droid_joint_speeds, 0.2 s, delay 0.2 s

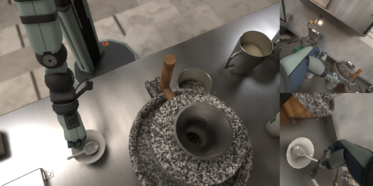R joints 152 35 -52 111 0 21 -25, 306 -649 139, -19 -31 -93, 76 -64 6, 18, tips 13 18 105, 13 61 105, 6 37 62, -8 33 55. L joints 138 38 22 98 -41 -15 27, 556 71 417, -16 -98 -12, -99 17 0, 81, tips 13 10 103, 18 -89 104, 3 -89 105, -11 -90 102. Torso joints 754. Camera 535 -717 768, -15 40 -91, 94 33 -1

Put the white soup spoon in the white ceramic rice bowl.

[0.05, -0.56, -0.42, 0.68, -0.53, 0.65, 0.39, 0.45, 0.000, -0.035, 0.000, 0.000, 0.034, 0.000, 0.000, 0.000, 0.000, 0.000, 0.000, 0.000, 0.00, -0.01, 0.00, 0.00, 0.00, 0.01, 0.00, 0.00, 0.000, 0.000, 0.000, 0.000, 0.000, 0.000, 0.000, 0.000, 0.000, 0.000, 0.000, 0.000, 0.001]
